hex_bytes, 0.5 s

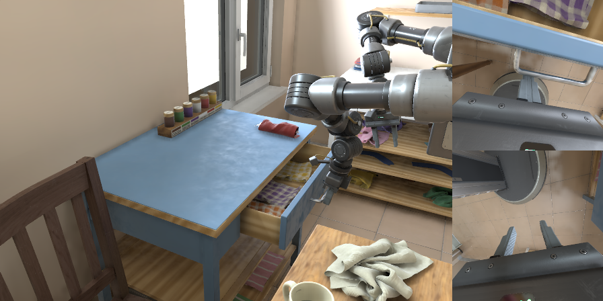R 564 578 1272, 24 96 -14, -84 28 47, 50. L 336 721 1126, -17 98 10, 50 0 87, 0. Base. Camera 1385, 0 43 90, 100 1 0

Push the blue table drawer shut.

8008008008008008008C1B9D8028DF7FF98D815FF8800800800
